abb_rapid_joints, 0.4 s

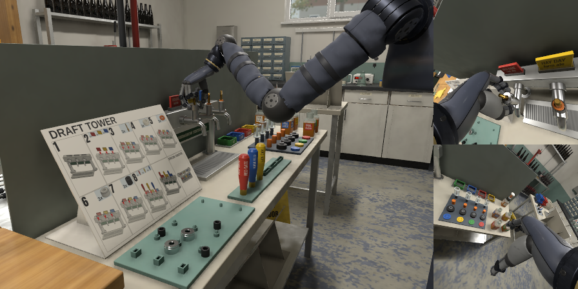R joints 110 94 -88 129 -99 77 -144, 420 -380 1226, 0 0 -100, 100 0 0, 96, tips 15 -12 123, 21 106 124, 4 106 125, -13 107 122, -28 104 102. L joints 40 22 -10 89 -6 -105 52, 616 386 1071, 1 0 -100, -55 -83 -1, 27, tips 14 -25 125, 24 -67 125, 6 -67 126, -10 -40 66, -21 -39 60. Torso joints 824. Base. Camera -282 1060 1233, 73 -63 -26, -65 -76 0
T_ROB_R: MoveAbsJ [109.9,93.8,-88.4,128.8,-98.9,77.4,-144.0], vmax, fine, tool0;
T_ROB_R: g_MoveTo 96.0;
T_ROB_R: Set_thumb [15.0,-12.0,123.1];
T_ROB_R: Set_index [21.1,105.6,124.2];
T_ROB_R: Set_middle [4.0,106.3,125.3];
T_ROB_R: Set_ring [-12.5,106.7,121.6];
T_ROB_R: Set_little [-28.1,104.4,102.2];
T_ROB_L: MoveAbsJ [40.2,22.4,-10.1,89.0,-6.1,-105.1,51.9], vmax, fine, tool0;
T_ROB_L: g_MoveTo 27.4;
T_ROB_L: Set_thumb [14.3,-24.6,124.6];
T_ROB_L: Set_index [24.0,-67.2,125.2];
T_ROB_L: Set_middle [6.5,-66.7,125.9];
T_ROB_L: Set_ring [-9.8,-40.3,65.7];
T_ROB_L: Set_little [-21.1,-39.4,59.9];
Set_torso [823.7];
Set_base [0.0,0.0,0.0];

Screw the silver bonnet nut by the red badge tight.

T_ROB_R: MoveAbsJ [109.9,93.7,-88.4,128.7,-98.9,77.3,-144.0], vmax, fine, tool0;
T_ROB_L: MoveAbsJ [35.3,29.7,-6.0,93.4,16.5,-92.2,24.5], vmax, fine, tool0;
T_ROB_L: g_MoveTo 9.6;
T_ROB_L: Set_thumb [17.3,-42.6,119.6];
T_ROB_L: Set_index [22.6,-60.8,123.1];
T_ROB_L: Set_middle [5.5,-58.0,122.3];
T_ROB_L: Set_ring [-9.7,-40.3,61.0];
T_ROB_L: Set_little [-20.2,-39.4,56.4];
Set_base [0.0,0.2,0.0];
